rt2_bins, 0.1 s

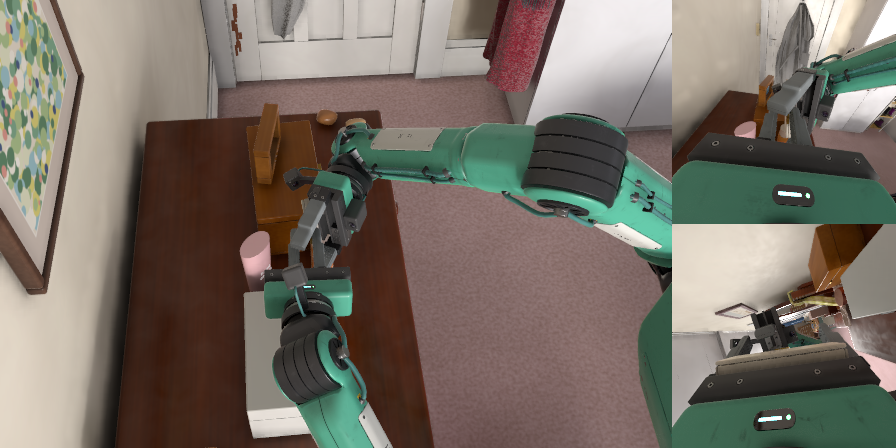R 655 -196 1404, 41 91 -5, -14 1 -99, 99. L 656 -227 1417, 2 -99 -16, -100 -2 -2, 19. Camera 645 340 2246, -3 -58 -81, -100 4 1

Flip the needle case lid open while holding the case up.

0 128 128 128 128 128 128 48 129 127 128 128 127 128 218
